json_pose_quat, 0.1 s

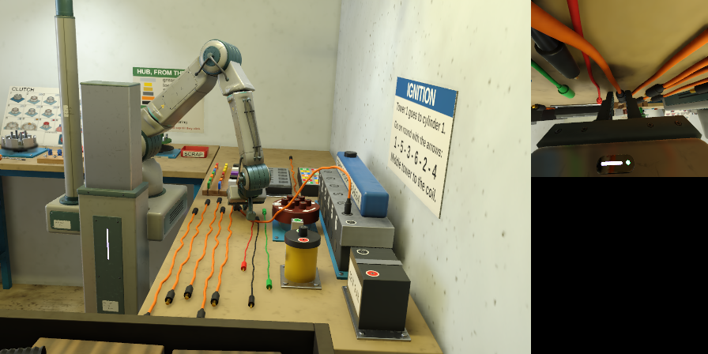R 54 -328 15, 72 28 -64, -36 93 0, 20. Base. Camera -1422 -523 512, 96 8 -26, 9 -99 4
{"arm": {"position": [0.054, -0.328, 0.015], "rotation": [0.416, -0.166, 0.891, 0.077], "gripper": 0.020}, "base": [0.000, 0.000, 0.000]}

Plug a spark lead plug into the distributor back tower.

{"arm": {"position": [0.055, -0.328, 0.013], "rotation": [0.419, -0.166, 0.889, 0.076], "gripper": 0.000}}
